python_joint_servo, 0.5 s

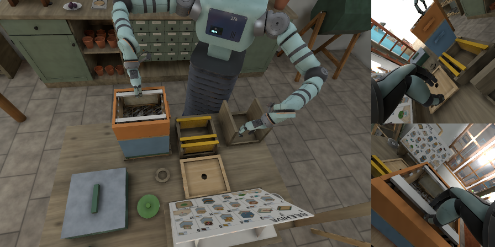R joints 62 76 -64 102 95 -53 27, 519 -273 349, -1 1 -100, 87 50 0, 15, tips 13 26 104, 18 53 105, 4 54 105. L joints 40 62 -42 93 109 -65 -18, 489 260 265, 0 0 -100, -49 87 0, 31, tips 12 -18 104, 18 -61 105, 4 -61 105. Torso joints 341. Base. Camera 1032 82 985, -56 -12 -82, -33 94 8
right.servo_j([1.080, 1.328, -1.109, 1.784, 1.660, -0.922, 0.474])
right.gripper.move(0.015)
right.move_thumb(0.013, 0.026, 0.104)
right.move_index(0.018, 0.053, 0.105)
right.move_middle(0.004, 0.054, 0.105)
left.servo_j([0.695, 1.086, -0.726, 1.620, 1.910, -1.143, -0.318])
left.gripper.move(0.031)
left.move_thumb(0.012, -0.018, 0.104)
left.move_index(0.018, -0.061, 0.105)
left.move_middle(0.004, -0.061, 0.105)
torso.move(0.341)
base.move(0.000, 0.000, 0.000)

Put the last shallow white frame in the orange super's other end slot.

right.servo_j([1.096, 1.339, -1.104, 1.793, 1.683, -0.942, 0.479])
right.gripper.move(0.024)
right.move_thumb(0.013, 0.020, 0.104)
right.move_index(0.018, 0.059, 0.105)
right.move_middle(0.004, 0.058, 0.104)
left.servo_j([0.694, 1.088, -0.725, 1.622, 1.910, -1.142, -0.318])
left.move_thumb(0.012, -0.017, 0.104)
